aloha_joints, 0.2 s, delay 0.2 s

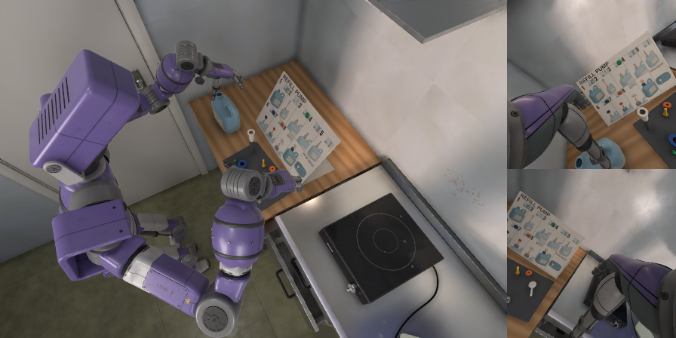R joints 87 57 -39 118 -117 98 -135, 491 -249 1157, 0 0 -100, 100 0 0, 96, tips 15 -12 123, 21 106 124, 4 106 125, -13 107 122. L joints 72 31 -19 109 36 -110 28, 540 216 1120, 0 0 -100, -100 0 0, 96, tips 15 12 123, 21 -106 124, 4 -106 125, -13 -107 122. Torso joints 478. Base. Camera 320 -496 1870, 18 43 -88, 88 -47 -5
[1.253, 0.541, -0.333, 1.906, 0.631, -1.925, 0.481, 1.00, 0.015, 0.012, 0.123, 0.021, -0.106, 0.124, 0.004, -0.106, 0.125, -0.013, -0.107, 0.122, 1.513, 1.003, -0.685, 2.055, -2.045, 1.716, -2.365, 1.00, 0.015, -0.012, 0.123, 0.021, 0.106, 0.124, 0.004, 0.106, 0.125, -0.013, 0.107, 0.122, 0.478, 0.000, 0.000, 0.000]

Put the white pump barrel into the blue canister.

[1.250, 0.543, -0.330, 1.905, 0.633, -1.921, 0.478, 1.00, 0.015, 0.012, 0.123, 0.021, -0.106, 0.124, 0.004, -0.106, 0.125, -0.013, -0.107, 0.122, 1.517, 0.998, -0.688, 2.054, -2.048, 1.720, -2.363, 1.00, 0.015, -0.012, 0.123, 0.021, 0.106, 0.124, 0.004, 0.106, 0.125, -0.013, 0.107, 0.122, 0.478, -0.029, -0.041, -0.067]
